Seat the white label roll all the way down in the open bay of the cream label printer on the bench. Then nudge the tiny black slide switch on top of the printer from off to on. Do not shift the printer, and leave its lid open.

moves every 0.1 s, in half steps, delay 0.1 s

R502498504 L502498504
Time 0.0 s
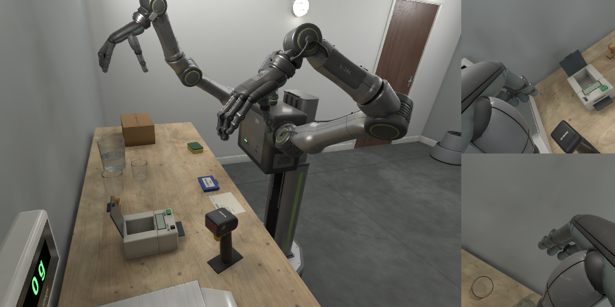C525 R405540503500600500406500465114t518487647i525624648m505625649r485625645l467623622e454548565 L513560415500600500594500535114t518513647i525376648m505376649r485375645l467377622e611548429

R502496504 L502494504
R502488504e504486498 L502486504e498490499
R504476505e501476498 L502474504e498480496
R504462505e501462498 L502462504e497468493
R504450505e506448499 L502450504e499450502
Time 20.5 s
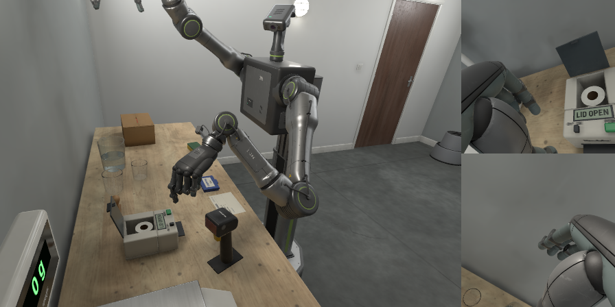C525 R405490503500600500406500465114t518487647i525624648m505625649r485625645l467623622e454498565 L471618421491599490566514573031t518478648i518410649m507448588r488452579l475453571e559620425

done
